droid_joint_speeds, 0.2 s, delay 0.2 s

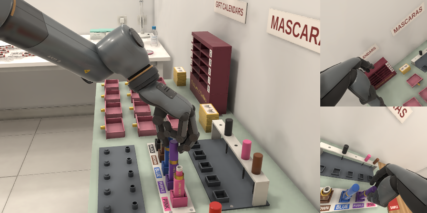R joints 60 88 -91 122 33 -57 101, 544 -332 112, -1 0 -100, 90 -44 -1, 21, tips 16 28 124, 25 65 124, 6 65 125, -13 40 65. L joints 67 62 -41 127 63 -98 70, 543 113 391, 0 0 -100, -100 0 0, 96, tips 17 13 122, 29 -106 123, 6 -107 125, -18 -107 121. Torso joints 714. Base. Camera 442 -925 448, 11 91 -39, 99 -12 0

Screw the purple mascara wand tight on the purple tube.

[0.31, 0.05, -0.36, -0.22, 0.81, 0.94, -1.67, 0.78, 0.000, 0.000, 0.000, 0.000, 0.000, 0.000, 0.000, 0.000, 0.000, 0.000, 0.000, 0.000, -0.06, 0.01, -0.03, 0.03, -0.05, 0.04, 0.01, 0.00, 0.000, 0.000, 0.000, 0.000, 0.000, 0.000, 0.000, 0.000, 0.000, 0.000, 0.000, 0.000, 0.027, 0.000, 0.000, 0.00]
